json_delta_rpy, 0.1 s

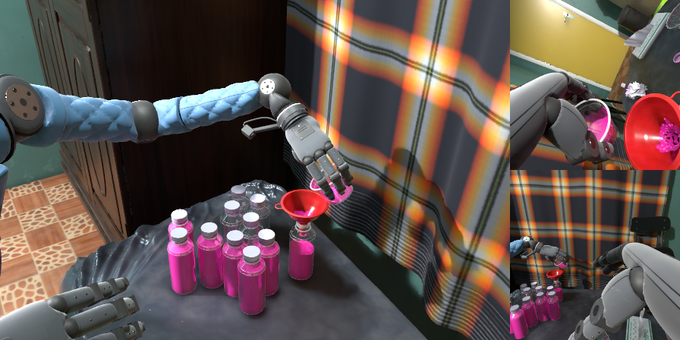R 484 -79 389, -8 75 -66, 84 41 36, 96, tips 17 -13 122, 29 106 123, 6 107 125, -18 107 121. L 701 445 243, 54 -5 -84, -39 87 -30, 53, tips 17 -11 123, 26 -78 124, 6 -83 125, -15 -76 121. Camera 747 -378 791, -19 82 -53, 97 23 0

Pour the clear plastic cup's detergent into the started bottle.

{"left": {"position": {"x": 2.8, "y": -6.7, "z": 1.2}, "rotation": {"roll": -0.2, "pitch": 3.1, "yaw": 2.3}, "grip": 0.40}}
